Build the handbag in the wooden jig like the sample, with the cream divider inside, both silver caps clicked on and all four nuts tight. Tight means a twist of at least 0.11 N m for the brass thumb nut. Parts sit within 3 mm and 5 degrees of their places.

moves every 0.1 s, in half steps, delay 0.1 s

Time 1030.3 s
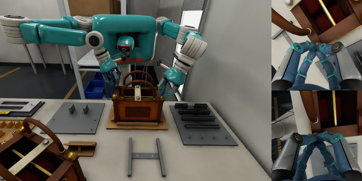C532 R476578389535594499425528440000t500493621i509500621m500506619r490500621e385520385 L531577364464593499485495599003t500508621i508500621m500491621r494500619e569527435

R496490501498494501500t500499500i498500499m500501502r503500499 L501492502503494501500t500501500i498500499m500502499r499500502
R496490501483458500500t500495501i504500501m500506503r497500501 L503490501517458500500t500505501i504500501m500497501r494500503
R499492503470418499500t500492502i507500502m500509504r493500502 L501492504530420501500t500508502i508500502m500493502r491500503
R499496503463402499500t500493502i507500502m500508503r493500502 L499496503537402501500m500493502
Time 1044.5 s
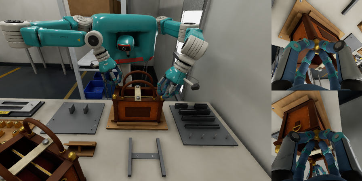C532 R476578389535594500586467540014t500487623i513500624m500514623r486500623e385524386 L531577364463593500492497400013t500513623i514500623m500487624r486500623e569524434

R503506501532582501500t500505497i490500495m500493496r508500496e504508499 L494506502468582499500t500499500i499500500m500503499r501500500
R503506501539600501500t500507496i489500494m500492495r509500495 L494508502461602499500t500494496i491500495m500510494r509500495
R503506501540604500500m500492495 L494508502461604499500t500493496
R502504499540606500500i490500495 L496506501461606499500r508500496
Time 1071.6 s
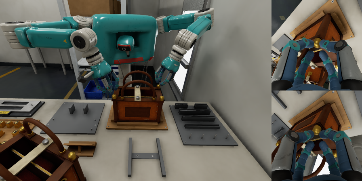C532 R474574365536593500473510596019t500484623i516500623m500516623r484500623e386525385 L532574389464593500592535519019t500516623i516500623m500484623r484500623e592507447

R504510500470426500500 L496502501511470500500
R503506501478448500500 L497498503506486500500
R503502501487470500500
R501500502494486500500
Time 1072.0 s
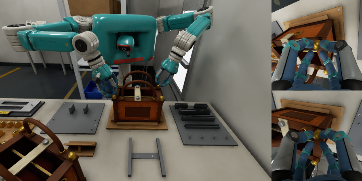C532 R475576364535594500427528563019t500484623i516500623m500516623r484500623e387527385 L531576389464593500582532547019t500516623i516500623m500484623r484500623e591506446

hold
hold
hold
R503508501502500499500t500506500i495500500m500495500r505500500 L494510500498500501500t500494500i495500500m500505500r505500500
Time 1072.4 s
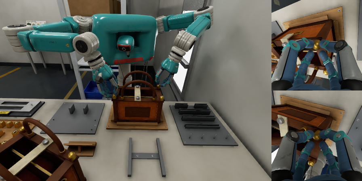C532 R475577364535594499424529558019t500484623i516500623m500516623r484500623e387527385 L531575389464593500582532547019t500516623i516500623m500484623r484500623e590506446

R505518502504506499500 L491520499496508501500
R503514503517542500500t500506500i495500500 L494514500483544500500t500494500
R501504502532582501500t500501499i499500499m500498499r501500499e504500499 L496504501468580499500t500498499i499500499m500502499r502500499
R501504502539600501500t500505497i492500496m500491496r507500496 L496504501461598499500t500493496i492500496m500508496r508500496
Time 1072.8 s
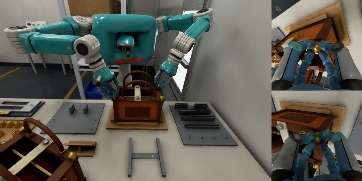C532 R476579364536593500438524575013t500488624i514500624m500514624r487500624e387528385 L530578389464593499590535525014t500513625i514500624m500486624r486500624e590508446

R501504502540602500500t500510494i486500492m500485491r513500492 L496504501460604500500t500489494i487500493m500514492r515500492
R501502502540604500500t500512493i484500491m500482489r517500491 L496502501460606500500t500487492i484500491m500517490r518500489
R501502504540604500500r515500492e504500499 L496502501461604499500i485500492r517500490
R501502504540604500500r513500493 L496502501461604499500t500489494i488500494m500514493r515500492
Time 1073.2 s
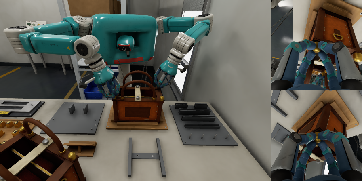C532 R476579364536593499511497599010t500489622i512500622m500513623r489500622e387528385 L530578388464593499578530445011t500512623i512500622m500487622r487500623e592514446

R501502502540602500500t500510495 L497504503460604500500t500493496i493500497m500509496r510500494
R501504502542602499500t500505498i491500496m500492496r506500497 L497506503460604500500t500495498i494500498m500506498r505500498
R501504502542604499500t500504498i493500497m500494497r504500498e502500499 L497506503460604500500
R501506502541604502500 L497508503460604500500
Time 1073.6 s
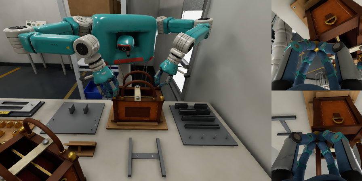C532 R476579364536593499581469550008t500490622i512500622m500511622r490500622e387528385 L530577388464593499505501400010t500512623i512500622m500488622r490500622e593519447

R503506501541604502500 L497508503461604499500t500494497i493500497m500505498
R503506501542604499500 L496508501461604498500
R501506502542602499500 L496508501460604500500
R503508501543602501500m501496499e504502499 L496508501460604500500i493500497
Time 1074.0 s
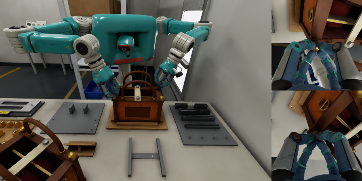C532 R476578364536593499591465480006t500490622i511500622m500510621r490500621e387528385 L530577389464593499442477422008t500510622i512500622m500488622r490500622e593522447

R503508501541604502500m500496498r505500498e506502498 L496508501461604499500
R501508504540604500500e502502499 L496508501461604499500
R503508503542604499500 L498510501460604500500i491500496m501506498
R503510503542602499500 L498510501460604500500
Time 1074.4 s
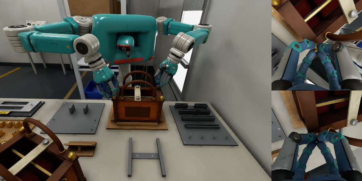C532 R475578364536593499547481414005t500490622i510500622m500508620r490500621e387528385 L530577389464593499407464494007t500509621i512500623m500488622r490500621e593525447

R503510503542602499500m500497499 L497510499461604499500i493500497r505500498
R503510503543602501500 L496510500461604499500
R503510503543604501500 L496510500460604500500i494500497
R503510503540604500500e502502499 L496510500460602500500m500506497
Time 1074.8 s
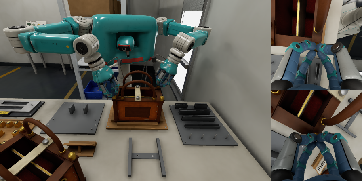C532 R475578364535594499472510405002t500491621i508500621m500507619r490500621e387528385 L530577389464593499434475570005t500508621i511500622m500489622r490500622e593528447

R503510503542602499500e502500499 L496510500460604500500
R503510503542602499500 L496510500461604499500
R505510502539596501500 L496510500463596499500
R505510502523560500500 L496510500477560500500
